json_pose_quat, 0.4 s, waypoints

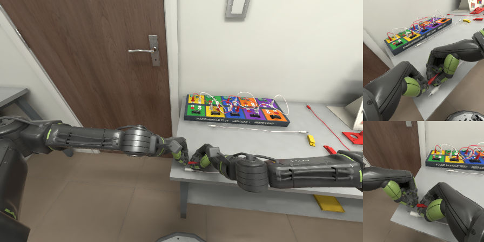R 380 -7 13, 0 63 -77, 100 -2 -2, 1, tips 16 35 124, 16 58 125, 6 43 69, -10 41 61, -21 40 55. L 382 22 16, -14 -38 -91, -94 35 0, 0, tips 15 -41 124, 17 -52 125, 7 -44 69, -10 -41 61, -21 -40 55. Base. Head 6 42. Camera 104 8 465, 74 7 -67, 10 -100 0
{"right": {"position": [0.380, -0.007, 0.013], "rotation": [0.242, -0.677, -0.655, -0.232], "gripper": 0.001, "thumb": [0.016, 0.035, 0.124], "index": [0.016, 0.058, 0.125], "middle": [0.006, 0.043, 0.069], "ring": [-0.010, 0.041, 0.061], "little": [-0.021, 0.040, 0.055]}, "left": {"position": [0.382, 0.022, 0.016], "rotation": [0.172, 0.559, -0.802, 0.118], "gripper": 0.000, "thumb": [0.015, -0.041, 0.124], "index": [0.017, -0.052, 0.125], "middle": [0.007, -0.044, 0.069], "ring": [-0.010, -0.041, 0.061], "little": [-0.021, -0.040, 0.055]}, "base": [0.000, 0.000, 0.000], "head": [0.100, 0.733]}

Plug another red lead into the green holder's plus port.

{"right": {"position": [0.379, -0.007, 0.012], "rotation": [0.243, -0.678, -0.655, -0.230], "gripper": 0.002, "thumb": [0.016, 0.033, 0.124], "index": [0.016, 0.059, 0.125], "middle": [0.006, 0.043, 0.071], "ring": [-0.010, 0.040, 0.063], "little": [-0.022, 0.039, 0.057]}, "left": {"position": [0.382, 0.022, 0.013], "thumb": [0.015, -0.047, 0.123], "index": [0.018, -0.045, 0.123], "middle": [0.007, -0.043, 0.068], "ring": [-0.010, -0.041, 0.060]}}
